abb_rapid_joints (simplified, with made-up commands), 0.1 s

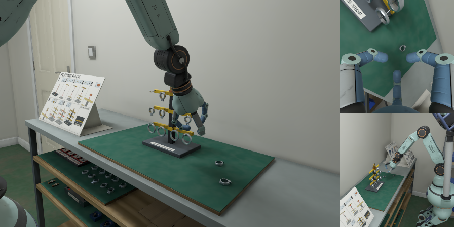R joints 7 21 117 12 4 48, 539 -66 146, 51 -6 -86, 33 -91 26, 40, tips 0 -28 133, 24 14 132, -24 14 132. Torso joints 271. Base. Camera -63 -444 356, 75 62 -23, 64 -77 4
MoveAbsJ [6.8,20.9,116.6,11.6,3.9,48.3], v10, fine, tool0;
g_MoveTo 40.0;
Set_thumb [0.0,-28.4,132.8];
Set_index [24.0,13.9,132.3];
Set_middle [-24.2,13.9,132.0];
Set_torso [271.4];
Set_base [0.0,0.0,0.0];

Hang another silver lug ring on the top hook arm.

MoveAbsJ [9.8,26.6,106.1,13.8,18.1,65.0], v500, fine, tool0;
g_MoveTo 40.1;
Set_index [24.4,13.8,131.7];
Set_middle [-24.2,13.7,131.3];
Set_base [-0.1,0.0,0.0];
